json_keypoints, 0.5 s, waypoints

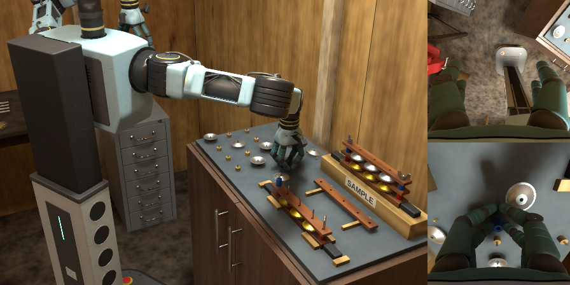R 395 -421 41, 0 0 -100, -86 50 0, 2, tips 19 -10 132, 19 8 131, -19 14 132, -19 -15 132. L 362 172 332, 0 0 -100, 0 -100 0, 112, tips 19 66 131, 19 -66 131, -19 -66 131, -19 66 131. Base. Camera -776 -1010 831, 70 53 -48, 59 -81 -2
{"right": {"points": [395.2, -420.3, 161.0, 404.7, -426.0, 41.0, 386.0, -415.2, 40.9], "thumb": [18.7, -10.0, 131.6], "index": [18.6, 7.8, 131.4], "middle": [-18.6, 13.8, 131.7], "ring": [-18.6, -15.4, 131.6]}, "left": {"points": [362.1, 171.9, 452.3, 361.9, 106.2, 332.2, 361.9, 237.9, 332.4], "thumb": [18.6, 66.1, 131.0], "index": [18.6, -66.1, 131.0], "middle": [-18.6, -66.1, 131.0], "ring": [-18.6, 66.1, 131.0]}, "base": [0.0, 0.0, 0.000]}

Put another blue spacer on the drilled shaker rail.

{"right": {"points": [394.3, -422.0, 187.2, 403.0, -427.3, 67.2, 385.7, -417.2, 67.2], "thumb": [18.7, -5.8, 129.3], "index": [18.6, 1.4, 128.7], "middle": [-18.6, 7.0, 129.0], "ring": [-18.6, -9.0, 128.6]}, "left": {"points": [362.2, 171.9, 452.3, 362.0, 106.2, 332.2, 362.0, 237.9, 332.4]}, "base": [-0.1, 0.1, 0.000]}
